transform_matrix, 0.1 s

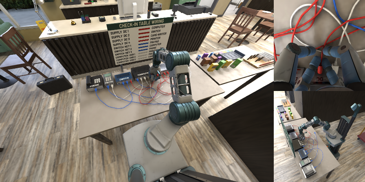R 587 -218 34, -3 0 -100, 70 72 -2, 25, tips 0 -25 158, 25 0 157, 0 19 159, -8 0 156. Base. Head -17 54. Camera 9 141 719, 56 -17 -81, -30 -95 0
matrix: -0.715 0.698 -0.028 0.587 0.699 0.715 -0.001 -0.218 0.019 -0.020 -1.000 0.034; gripper: 0.025; thumb: 0.000 -0.025 0.158; index: 0.025 0.000 0.157; middle: 0.000 0.019 0.159; ring: -0.008 0.000 0.156
base: 0.000 0.000 0.000
head: -0.301 0.941

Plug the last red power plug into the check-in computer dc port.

matrix: -0.714 0.698 0.052 0.595 0.699 0.715 0.002 -0.218 -0.036 0.038 -0.999 0.034; gripper: 0.022; middle: 0.000 0.017 0.158; ring: -0.012 0.000 0.158
head: -0.300 0.941
